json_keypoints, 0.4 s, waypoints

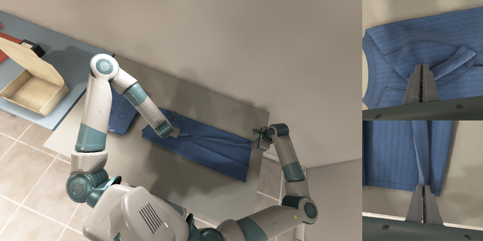R 644 -403 36, 0 0 -100, 100 7 0, 4. L 498 102 52, 38 3 -93, 7 -100 0, 3. Base. Camera 155 -26 983, 42 9 -90, 42 -90 10
{"right": {"points": [643.7, -403.1, 155.6, 632.0, -403.8, 35.5, 655.8, -402.1, 35.6]}, "left": {"points": [452.5, 98.8, 163.1, 498.4, 90.8, 51.9, 496.9, 113.7, 52.0]}, "base": [0.0, 0.0, 0.000]}

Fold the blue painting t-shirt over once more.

{"right": {"points": [643.6, -403.0, 155.5, 633.4, -403.7, 35.4, 654.7, -402.1, 35.5]}, "left": {"points": [448.9, 97.4, 162.3, 493.8, 90.4, 50.8, 492.5, 110.7, 50.9]}, "base": [0.3, -0.2, -0.001]}
